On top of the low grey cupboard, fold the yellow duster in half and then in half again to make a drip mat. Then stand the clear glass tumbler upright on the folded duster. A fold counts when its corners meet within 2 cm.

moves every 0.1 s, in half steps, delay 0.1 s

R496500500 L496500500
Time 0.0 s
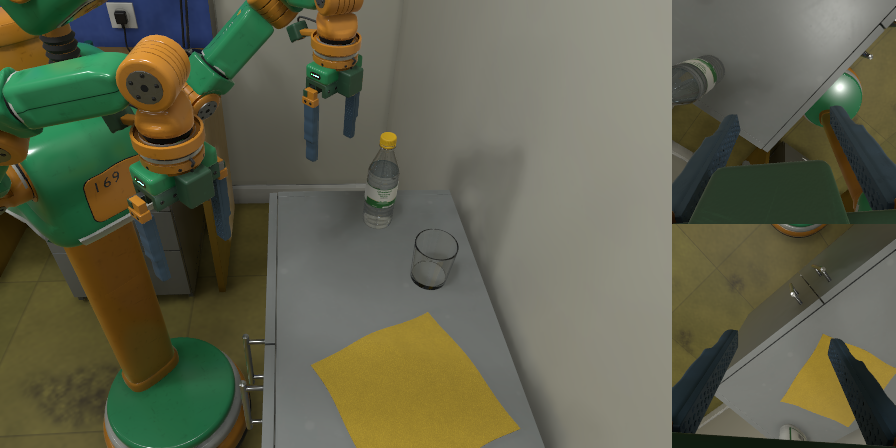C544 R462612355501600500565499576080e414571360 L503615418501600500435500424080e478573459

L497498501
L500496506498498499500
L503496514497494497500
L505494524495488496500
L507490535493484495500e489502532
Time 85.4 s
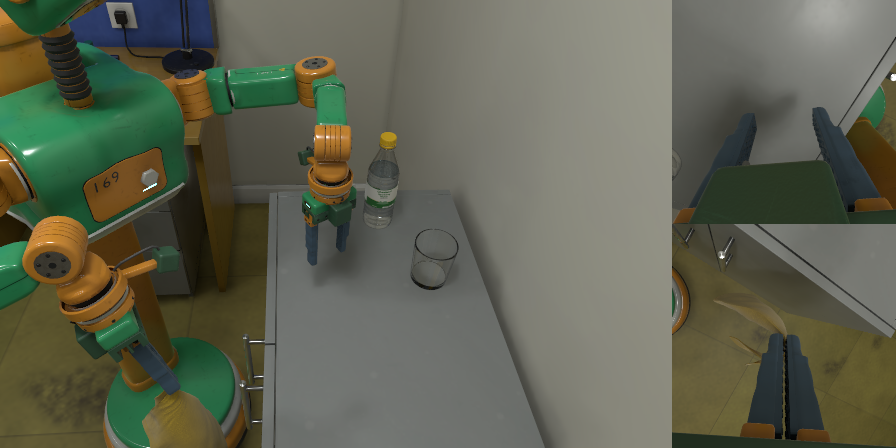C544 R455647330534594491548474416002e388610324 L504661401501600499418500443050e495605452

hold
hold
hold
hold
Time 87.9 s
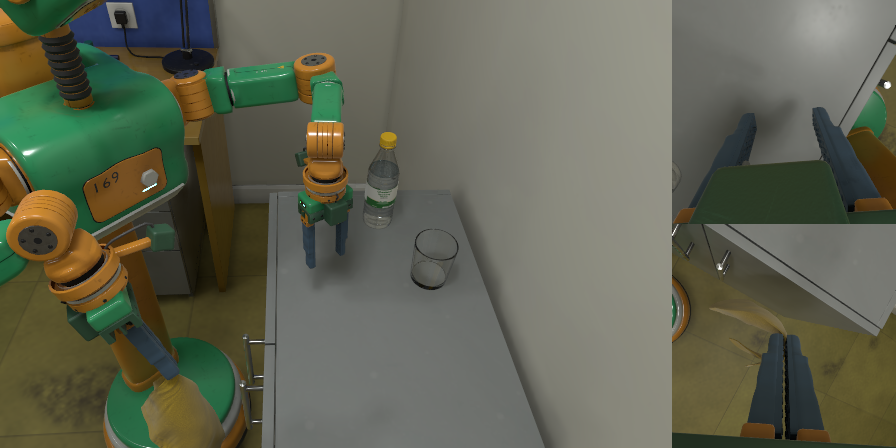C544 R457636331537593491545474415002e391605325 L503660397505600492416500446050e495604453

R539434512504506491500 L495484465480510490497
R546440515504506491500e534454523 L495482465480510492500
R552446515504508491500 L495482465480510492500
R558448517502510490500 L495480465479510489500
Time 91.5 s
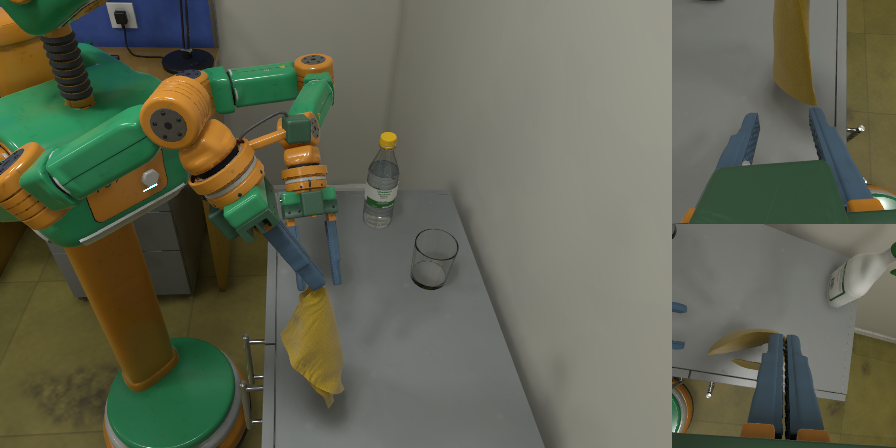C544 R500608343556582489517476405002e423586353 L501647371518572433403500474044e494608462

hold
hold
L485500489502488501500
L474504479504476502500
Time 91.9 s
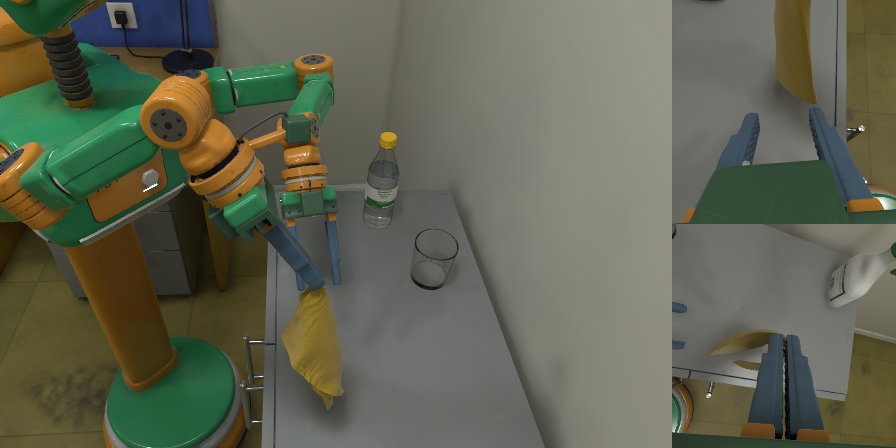C544 R500608343556582489517476405002e423586353 L501647371518572433403500474044e494608462

R494500500 L470506473504470502500
L471510471504468502500
L472514473504466502500e500484422
L473520476504466502500e494488420
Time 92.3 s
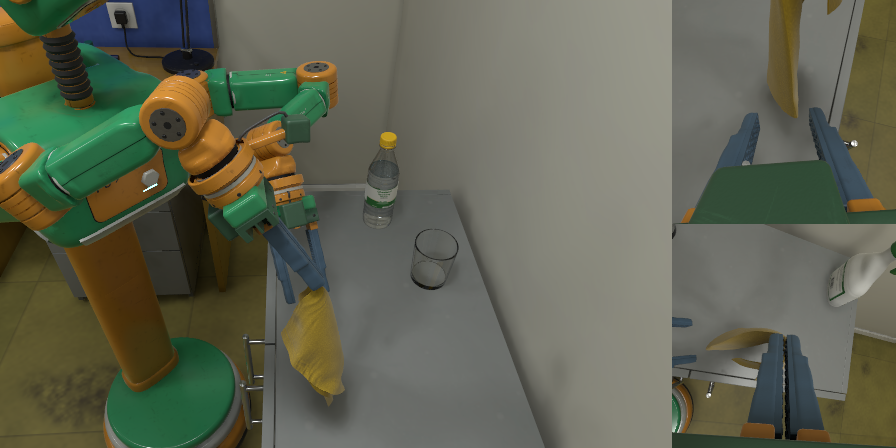C544 R500608343556582489517476405002e423586353 L496648366530574440410500456044e496607450

L481526479502468501500e490500425
L491534481502470501497e490516435
L503536482500476500500
L512532481499486502500
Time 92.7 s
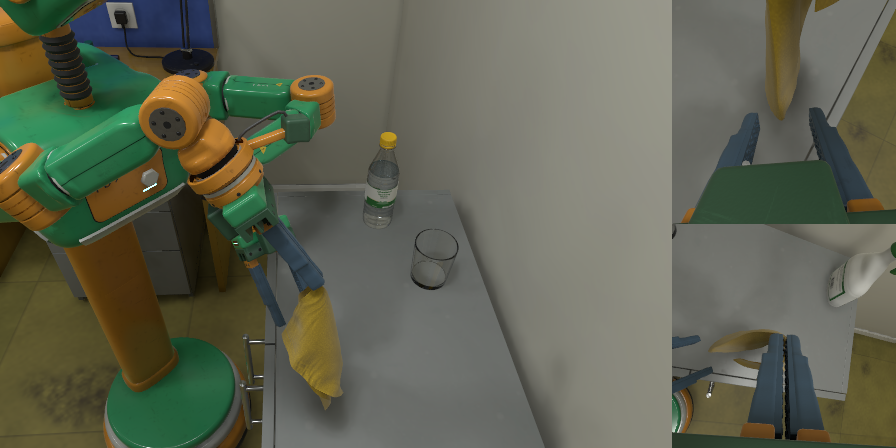C544 R500608343556582489517476405002e423586353 L493654361543575450423501436041e494606434

L515526485499492502500
L513520488500496500500
L507510494
hold
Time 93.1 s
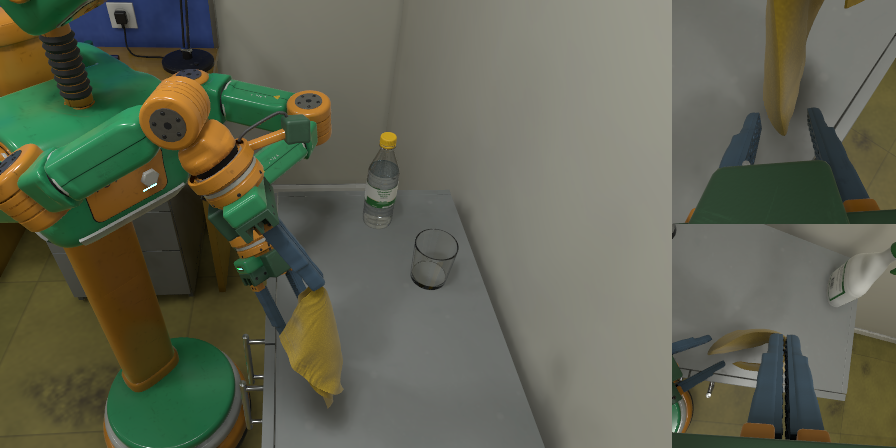C544 R500608343556582489517476405002e423586352 L496660358546576454429500430041e493610430

L497500501
L497500501500500500485
hold
hold
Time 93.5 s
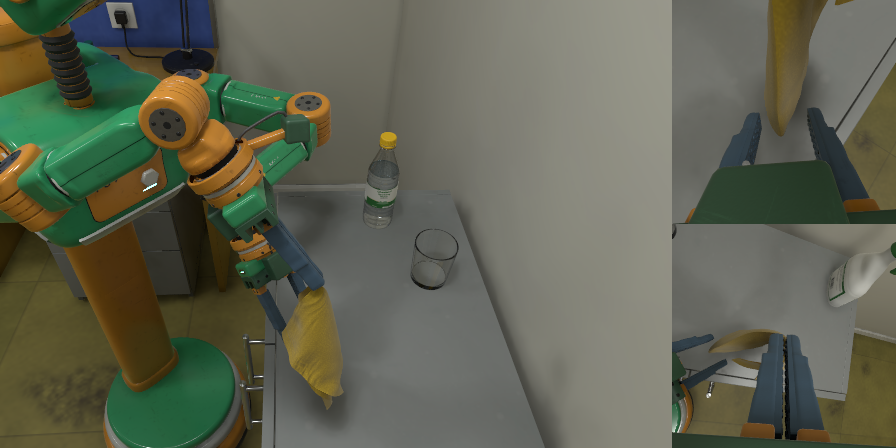C544 R500608343556582489517476405002e423586352 L497660357546576454429500430034e493610430

hold
L497498501500500500486
hold
hold
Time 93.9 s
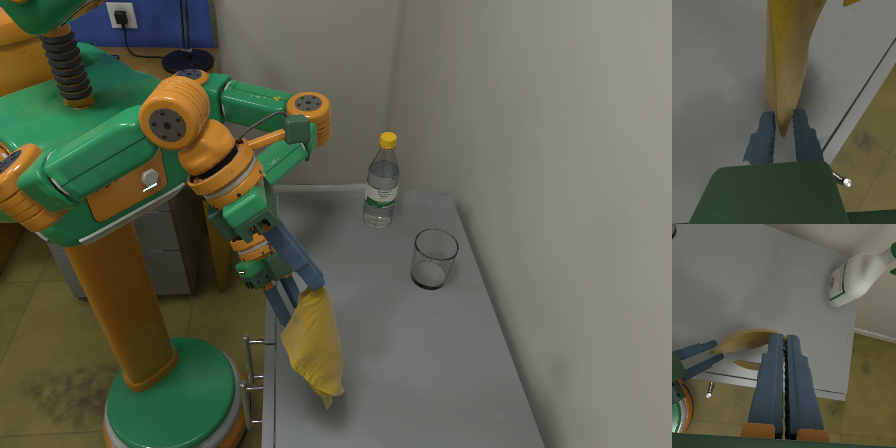C544 R500608343556582489517476405002e423586352 L497660357546576454429500430012e493610430

L497500501498500499494
hold
L499500502500500500500
hold
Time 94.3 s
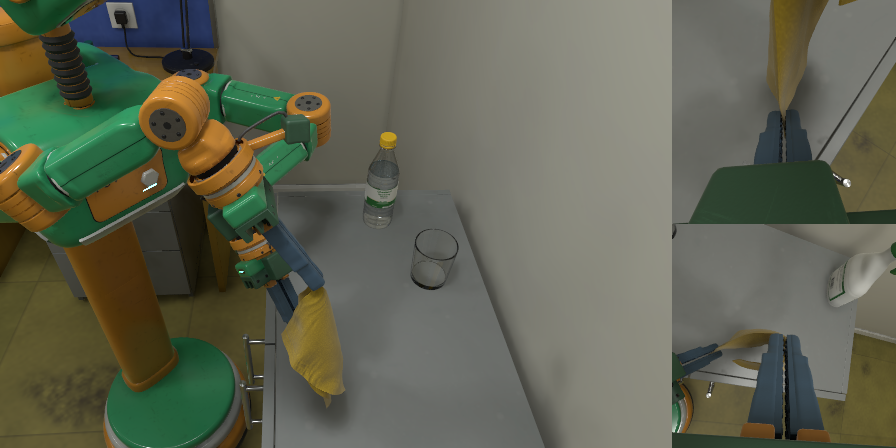C544 R500608343556582489517476405002e423586352 L497660357546575453429500430003e493610430

hold
hold
hold
hold
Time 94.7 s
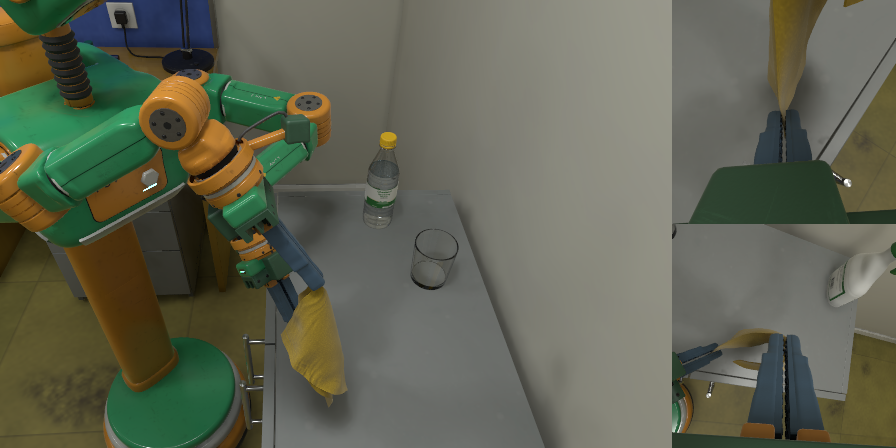C544 R500608343556582489517476405002e423586352 L497660358546575453429500430003e493610430

hold
R499496508502498496500 L501490520505508504500
R505494515502492494500 L505482541511516509500
R508494523505488493500 L512474561516522513500
R510496528508486492500 L519470570520526515500
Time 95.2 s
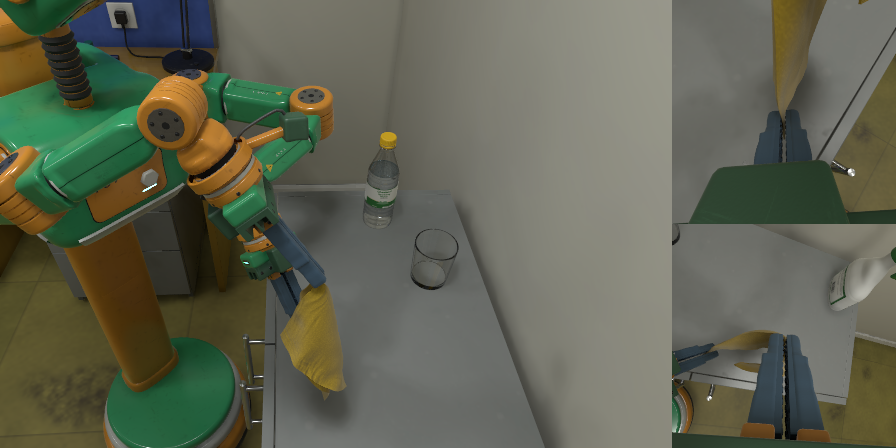C544 R501607344558581491519476405002e422586352 L497659361541579454425500434003e494609435

R512498529508486490500 L523468575523528514500
R513502527510486491500 L524470573523530514500
R513506527510484491500 L527472572523532512500
R512512529510484491500 L529476570524532510500
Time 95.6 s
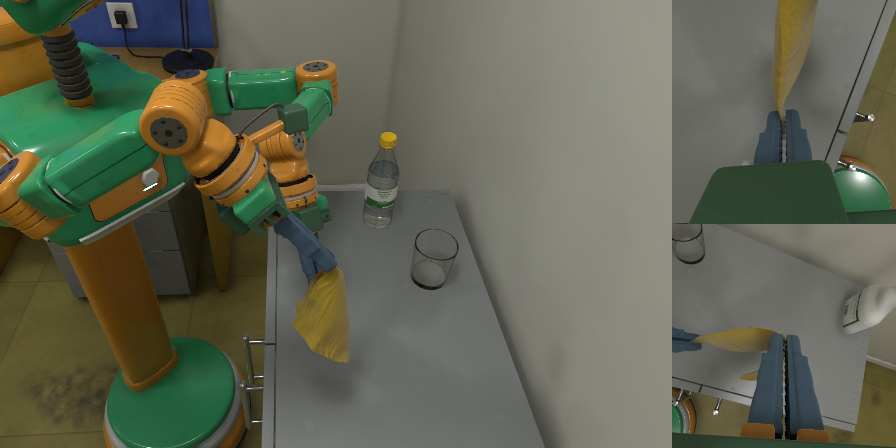C544 R504607350563578502527480406002e423588351 L502652376524588459413500450003e496605450

R510516528508484490500 L532478569525530508500
R511522526510484491500 L535482566525530508500
R511526526510486491500 L537484563526530506500
R510528528510486491500 L538488561526530504500
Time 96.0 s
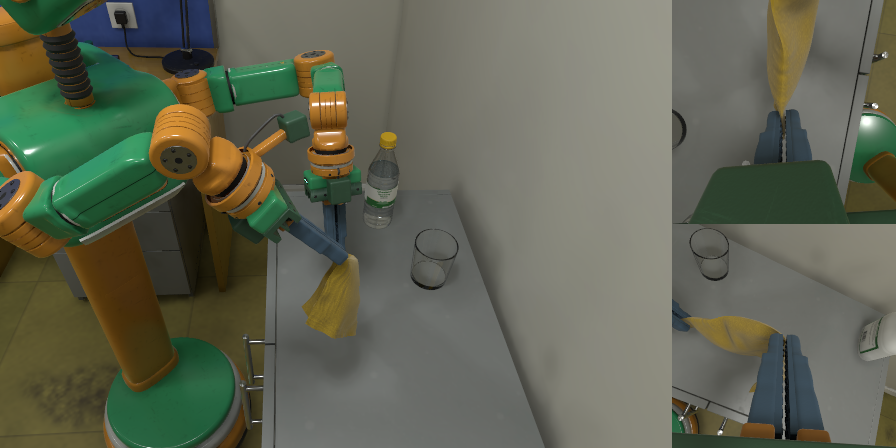C544 R507610356566573515537485408002e423592347 L509648390509595471404500471003e495603457

R510532528510486491500 L539490557527530503500
R511534526511486494500 L538494555528530501500e501486472
R509538525511486494500 L540496551529530499500e498480467
R509540525511486494500 L541498547530530500500e498486458
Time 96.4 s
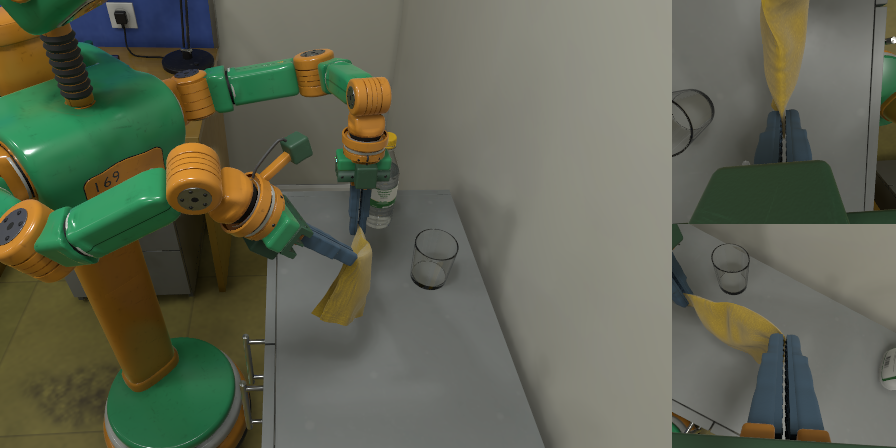C544 R510617361568568527545489411002e423599345 L517646402500599487400499492003e495601454

R507542525509486495500 L541500543531528498500
R507544525509488495500 L540504540530526495500
R507546525509488495500 L539504538532526491500
R507548525509488495500 L539506536532526491500
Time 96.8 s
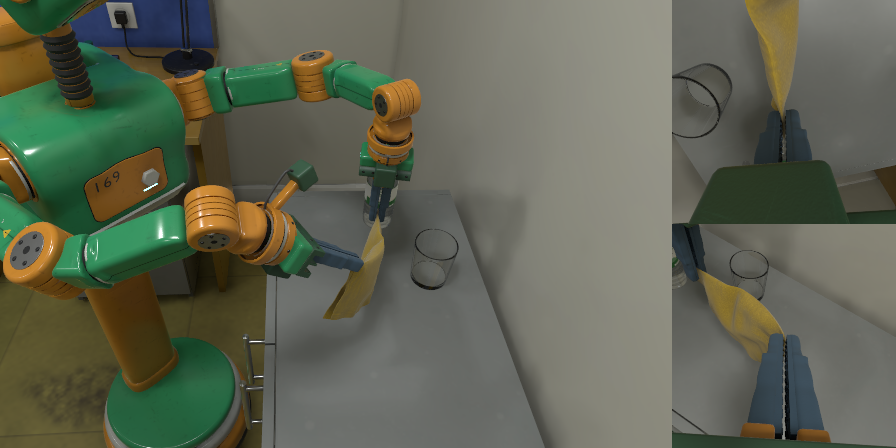C544 R513625366568563538553493416002e424607344 L526646411500600507401499512003e494599445

R508548523510488496500 L537506530532526490500
R506550522510490496500 L536508528532526490500
R506548522509490495500 L536508523531524487500
R504548521508490497500 L534508523529524486500
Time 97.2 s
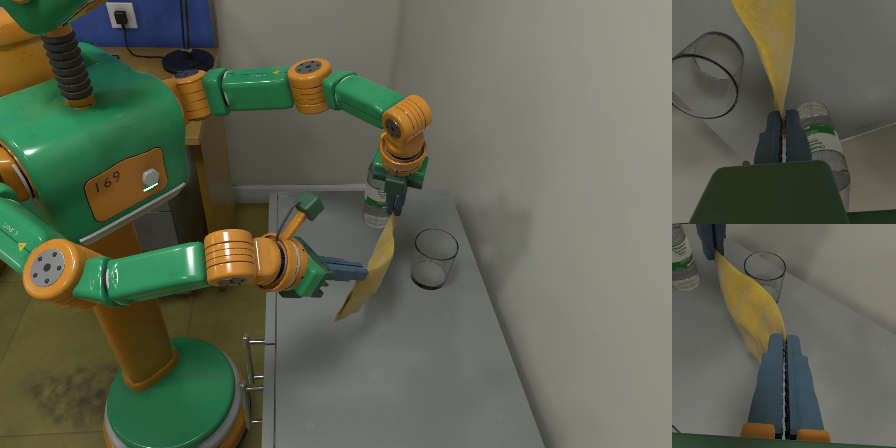C544 R516637371566557548560498420002e426616347 L535648418510594531405499532003e493600435

R503542519508492497500 L527508518524520488500
R502534516505494498500 L521508513519516491500
R499518508503496499500 L508504506511508494500
L498500504
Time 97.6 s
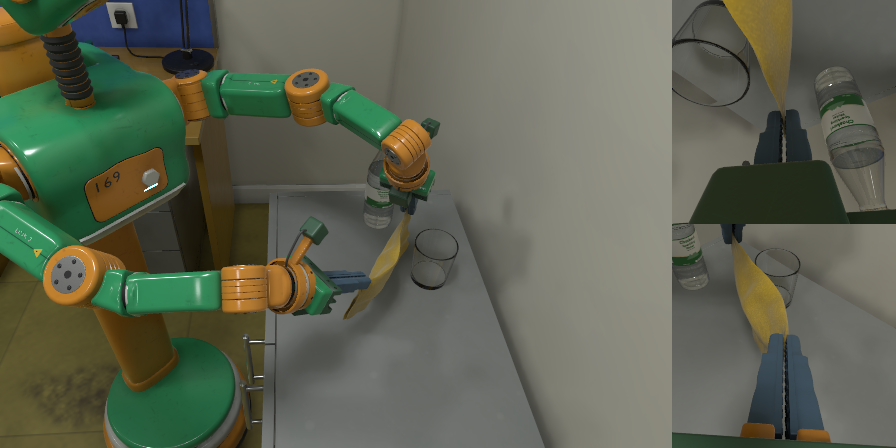C544 R518645375565553554564500423002e428619350 L541650421520588543410500543003e493602432

L495498502
hold
hold
hold
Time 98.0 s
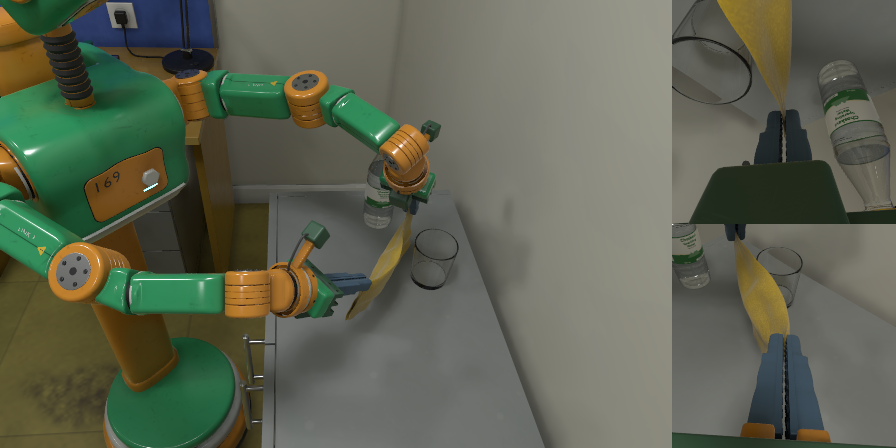C544 R518645375565553555565500424002e429619351 L541650421522587545410500544003e493602432

hold
R493498501 L493500501
hold
R493498501
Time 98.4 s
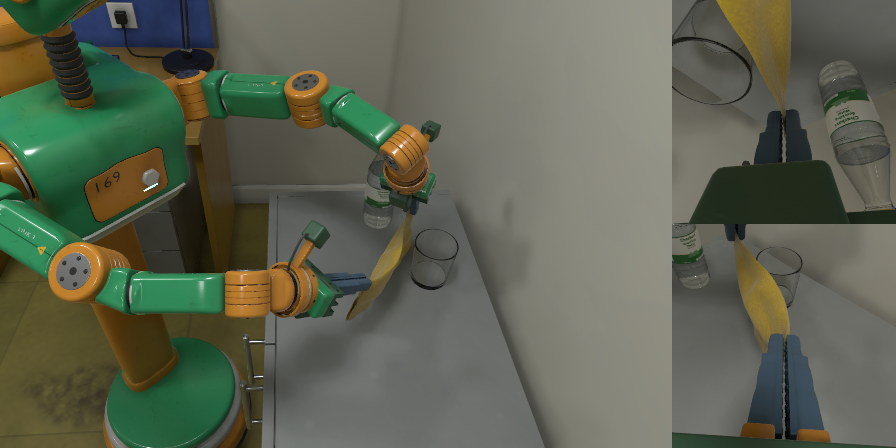C544 R518645375565553555565500424002e429619351 L541650421522587545410500544003e493602432

L493498501
hold
hold
hold
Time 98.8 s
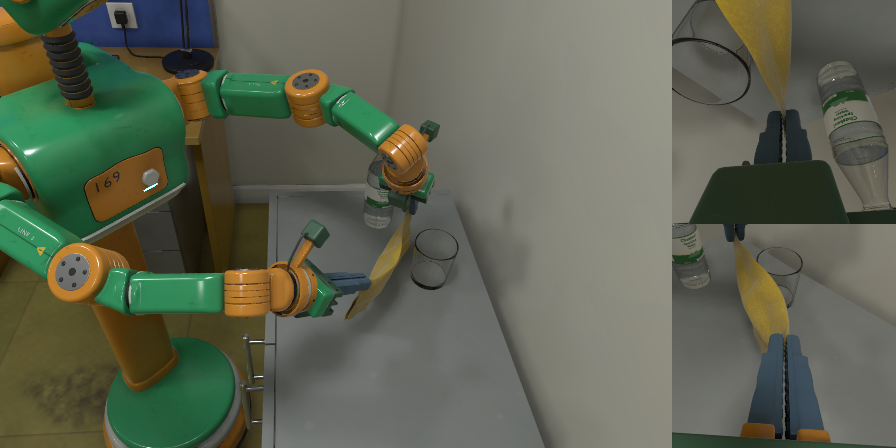C544 R518645375565553555565500424002e428619351 L541650421522587545410500544003e493602432

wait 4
R484516502496496498500 L487516505500500496500
R472536504492492494500 L478534511497500490500
R461544510484488487500 L467540517493500484500
R454540518479484483500 L459534520489498480500e509504573
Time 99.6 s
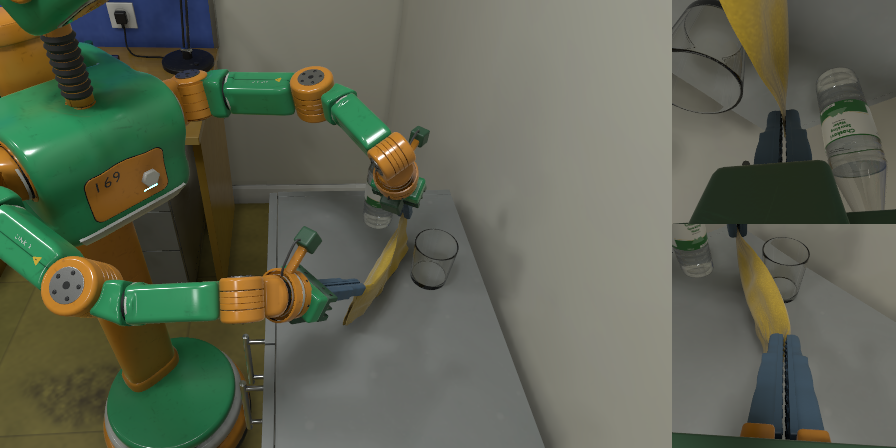C544 R515650375564553555567495426002e426623348 L539654423526586544410505544003e494603437

R450530523476482479500 L457526521487498475500
R451522523475482477500 L457520521487498475500
R455520520476484475500 L457520519487498475500
R457524521476484475500 L459524520487498475500
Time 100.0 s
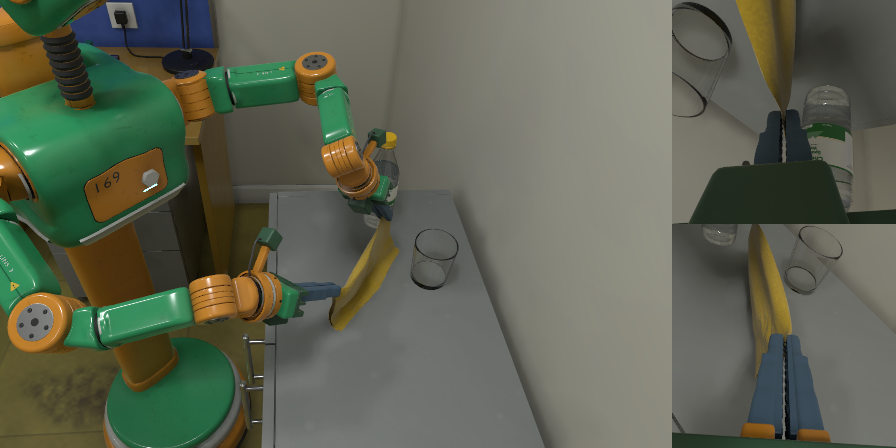C544 R506656379567552553572472437002e416632341 L531660427542583536413525543003e495604453

R456530523477482473500 L459528522487496473500
R453536524478482474500 L457532521488496476500
R453542524481482477500 L455540520489498478500
R454546522484482481500 L457544519491498481500
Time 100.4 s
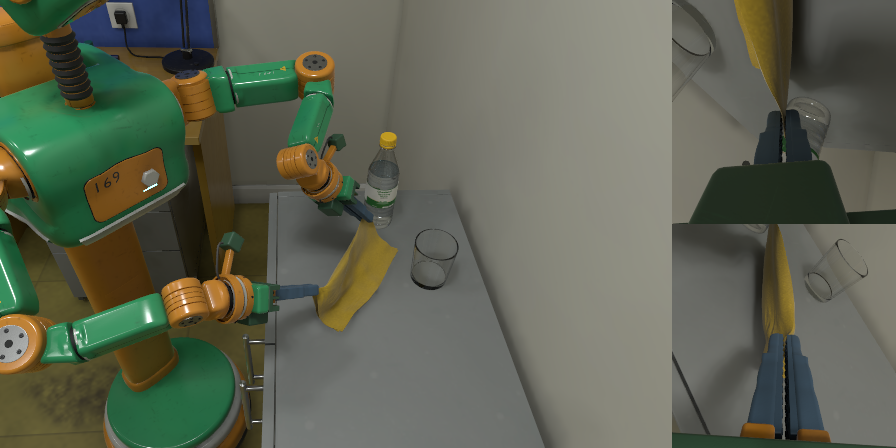C544 R497663384571547552571448452002e407639338 L523666431557577529420545538003e494608461

R459548520487484484500 L463546517493498484500
R465546518492486488500 L468542515496498490500
R471538514496490494500 L473534513498498495500
R478528511499492497500 L479526509498498499500
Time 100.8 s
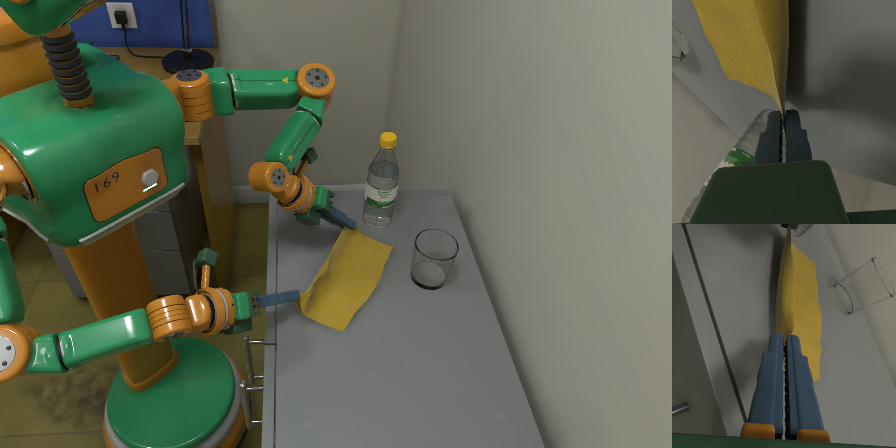C544 R490673387570544556569437463002e399645338 L516675434565571527425556536003e494614462

R486516507 L487514505
hold
L497500501
hold
hold
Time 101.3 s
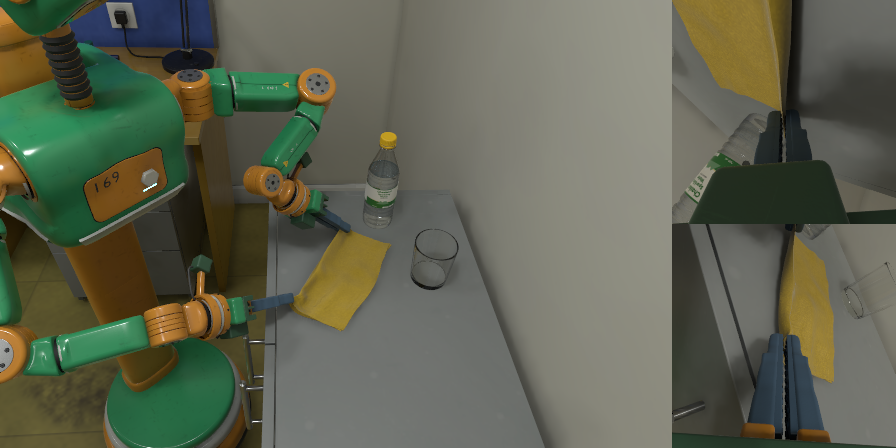C544 R488675388569544558569437465002e397646339 L514678435565571527424556535003e494616461

hold
R500500500 L501498498
R500500500498500499500
hold
hold
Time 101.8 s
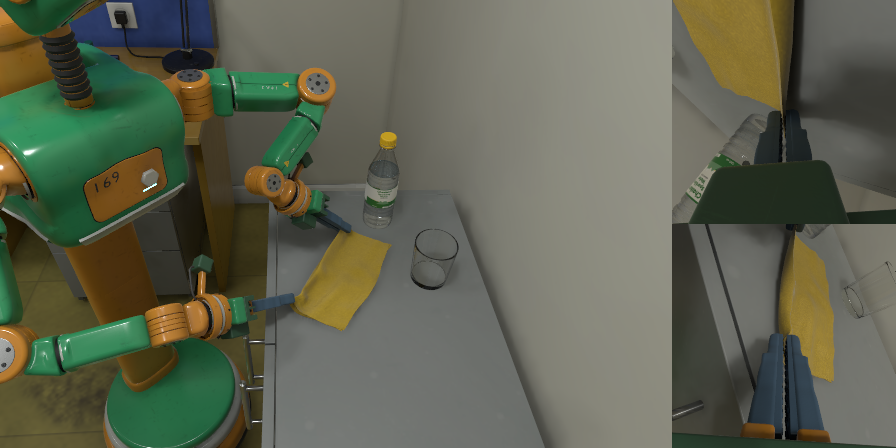C544 R488676388569544558569437465002e397646339 L514678435565571527424555535003e494616461

hold
R498496499502500501516
R498494499501500503532
R494490498500500504500
R491488496502500505513
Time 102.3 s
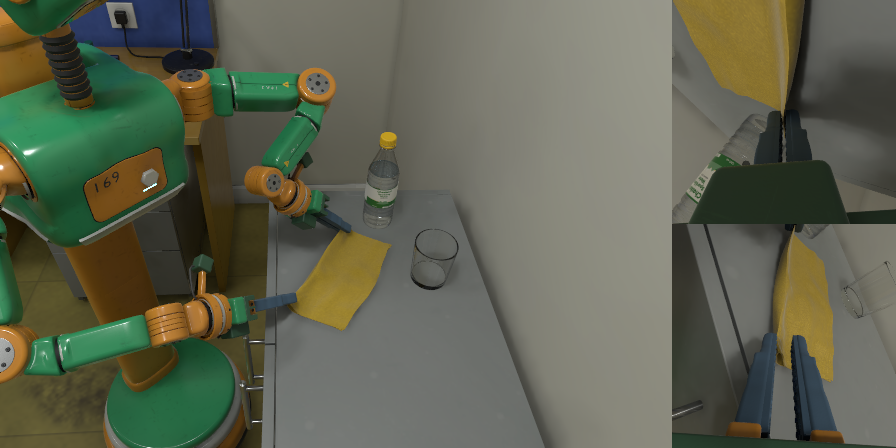C544 R488675388568545558570438465033e398646338 L514678435565571527424555535003e494616461

R487486490505500509500
R480484485506500511500
R473480480507500514500
R470476479508500516500
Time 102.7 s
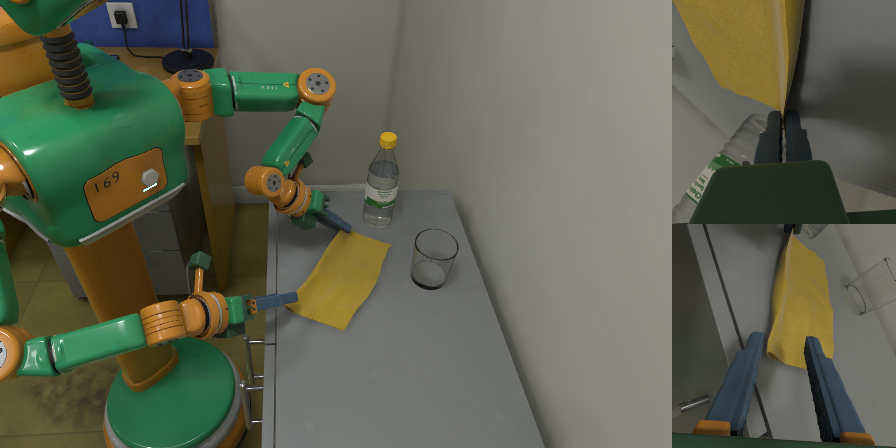C544 R486672386566547559573443464036e397644336 L514678435565571527424555535003e494616461

R471472477510500517500
R473470480509500515500
R483480489505500509500
hold
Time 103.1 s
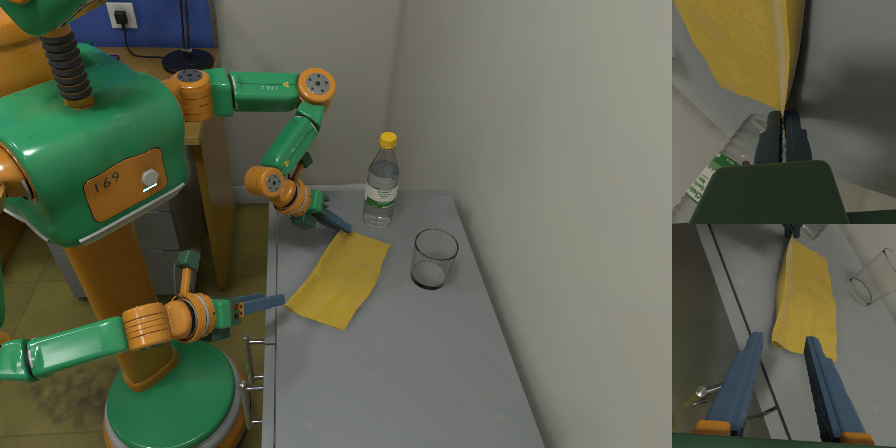C544 R480667382560550562579454460036e394639333 L514678435565571527424555535003e494616461

hold
hold
R498500499500500500500
R494498498499500502500 L498498499500500500511
R481492488491506511500 L497498501
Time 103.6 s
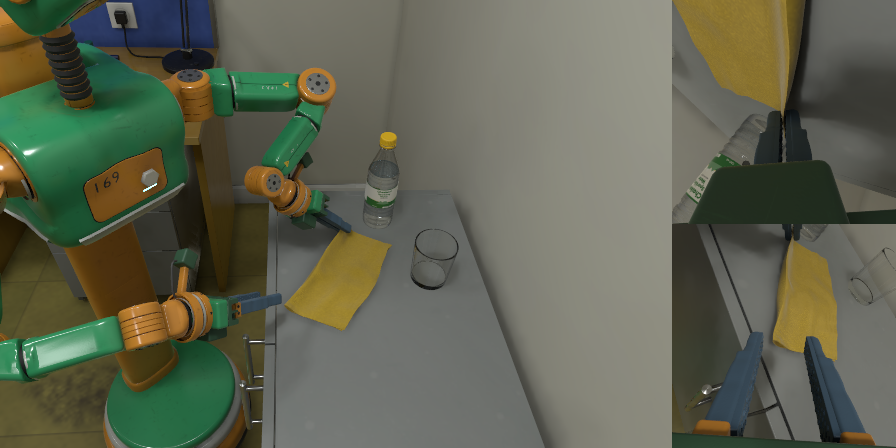C544 R480666381559551562580456460036e394639332 L514678435565571527424555535003e494616461

R464486477485510522500 L495496502501500503511
R455480468480514527500 L492494503504500506500
R451474467480514527500 L490494504505500509500
R451470467480512528500 L486496507506500511500
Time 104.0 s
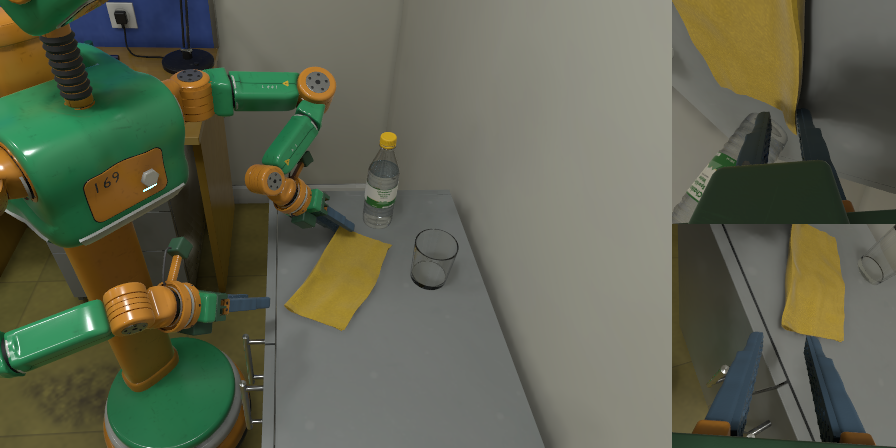C544 R473663376555566552583463458036e391630328 L513677435563573528423553536022e494615462

R453470468479510530500 L481498509507500516500
R454468470479510530500 L476498512509500519500
R454468470479508530500 L473494513509498521505
R456470471480506528500 L478476511506494522500
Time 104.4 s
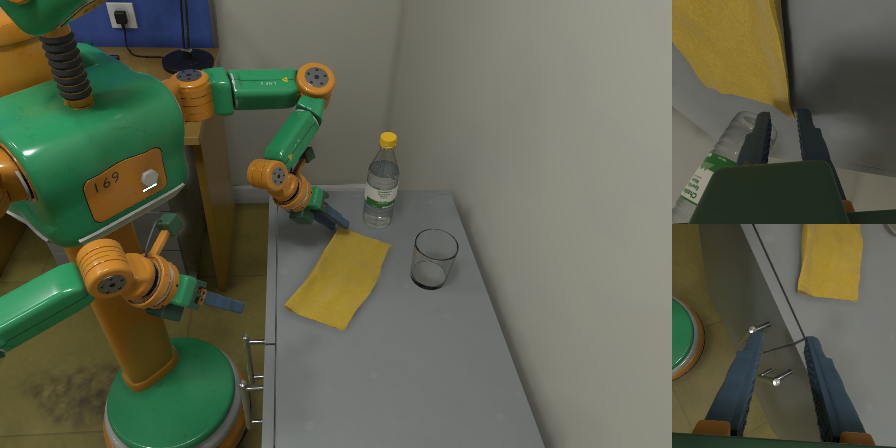C544 R464657370545581538586473457036e393622326 L510677437555577532418543538022e494614462

R457470474477506529500 L486462507501490524500
R462474478477506529500 L495470502498492516500
R467478480479506530500 L497488501500496506500e499486502
R475486483480504528500
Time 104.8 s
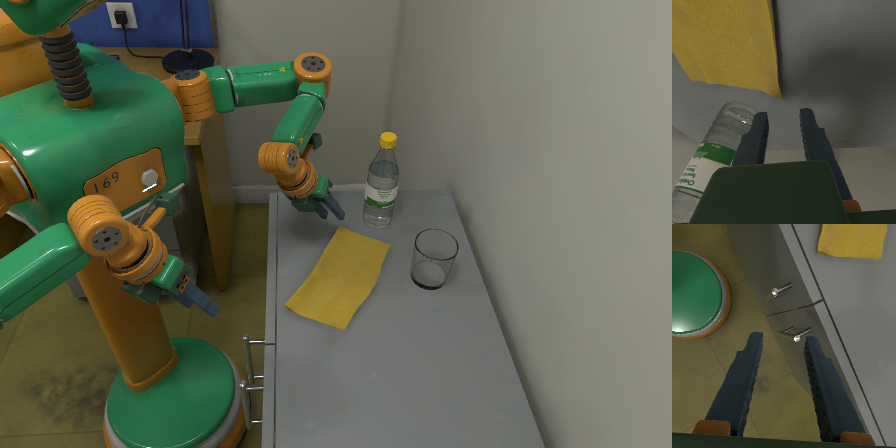C544 R456651364528593522588484456036e397613326 L507671438541584535411529534027e493610466

R479490487480502527500
R487496495487502516500
R494498500
hold
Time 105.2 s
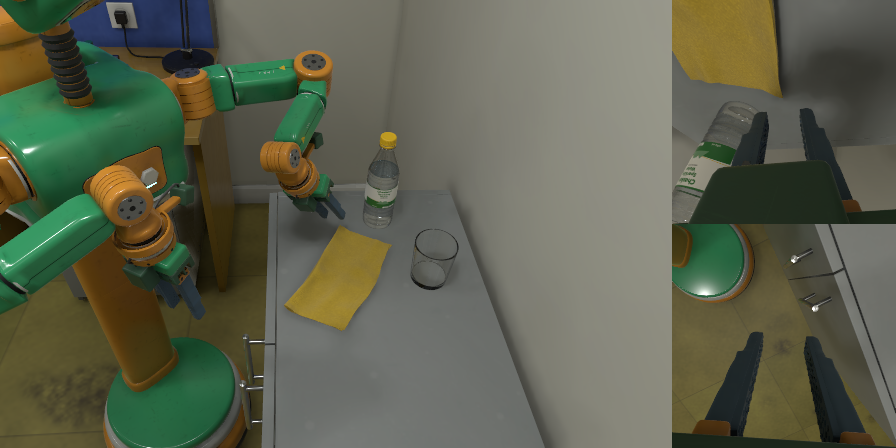C544 R452649362512599509589494455036e404607329 L507671438540584535410529534027e493609465

hold
hold
hold
R497502501
hold
